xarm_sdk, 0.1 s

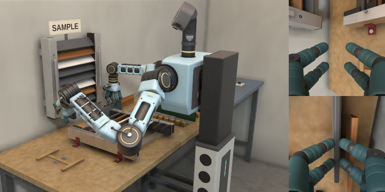R 627 -159 64, 0 0 -100, 100 0 0, 4, tips 19 -10 131, 19 11 131, -19 10 131, -19 -10 130. L 458 385 190, 64 -40 -65, -71 -1 -70, 26, tips 19 21 131, 19 -21 131, -19 -21 131, -19 21 131. Base. Camera -601 1305 694, 54 -79 -29, -82 -57 1
right.set_servo_cartesian([626.5, -159.3, 63.8, -179.9, 0.1, 90.1])
right.set_gripper_position(33)
right.move_thumb(18.6, -9.7, 130.8)
right.move_index(18.6, 10.8, 130.8)
right.move_middle(-18.6, 10.3, 130.6)
right.move_ring(-18.6, -10.3, 130.2)
left.set_servo_cartesian([457.6, 385.5, 189.9, -133.0, -17.0, -106.7])
left.set_gripper_position(194)
left.move_thumb(18.6, 21.0, 131.3)
left.move_index(18.6, -20.7, 130.9)
left.move_middle(-18.6, -21.1, 131.2)
left.move_ring(-18.6, 20.6, 131.4)
base.move(0.0, 0.0, 0.0)

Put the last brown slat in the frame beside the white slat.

right.set_servo_cartesian([626.3, -159.9, 63.2, -179.9, 0.1, 90.1])
right.set_gripper_position(0)
right.move_thumb(18.6, -4.1, 128.4)
right.move_index(18.6, 0.8, 125.8)
right.move_middle(-18.6, 0.8, 126.1)
right.move_ring(-18.6, -1.8, 126.2)
left.set_servo_cartesian([457.8, 385.1, 190.0, -133.0, -17.0, -106.7])
left.set_gripper_position(196)
left.move_thumb(18.6, 21.4, 131.5)
left.move_index(18.6, -21.5, 130.8)
left.move_middle(-18.6, -20.6, 131.1)
left.move_ring(-18.6, 20.7, 131.3)
base.move(0.0, 0.1, 0.0)
